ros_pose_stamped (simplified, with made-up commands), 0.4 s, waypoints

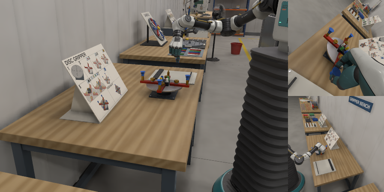R 418 -414 972, 4 3 -100, 46 89 4, 2, tips 15 34 124, 17 58 125, 7 45 63, -10 42 56, -22 42 51. Base. Camera 1010 991 1327, -25 -90 -36, -97 26 1
pose: {position: {x: 0.4182, y: -0.4142, z: 0.9724}, orientation: {x: 0.236, y: 0.971, z: 0.018, w: 0.017}}
gripper: {position: 0.0019}
thumb: {thumb_x: 0.0154, thumb_y: 0.0344, thumb_z: 0.1238}
index: {index_x: 0.0165, index_y: 0.0576, index_z: 0.1252}
middle: {middle_x: 0.0068, middle_y: 0.0450, middle_z: 0.0626}
ring: {ring_x: -0.0104, ring_y: 0.0422, ring_z: 0.0560}
little: {little_x: -0.0220, little_y: 0.0418, little_z: 0.0505}
base: {forward: 0.0000, left: 0.0000, turn_left: 0.000}

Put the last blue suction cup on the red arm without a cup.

pose: {position: {x: 0.4910, y: -0.3726, z: 0.9583}, orientation: {x: 0.238, y: 0.970, z: 0.024, w: 0.028}}
gripper: {position: 0.0008}
thumb: {thumb_x: 0.0162, thumb_y: 0.0432, thumb_z: 0.1212}
index: {index_x: 0.0172, index_y: 0.0496, index_z: 0.1226}
ring: {ring_x: -0.0107, ring_y: 0.0424, ring_z: 0.0559}
little: {little_x: -0.0212, little_y: 0.0410, little_z: 0.0510}
base: {forward: 0.0001, left: 0.0000, turn_left: 0.000}
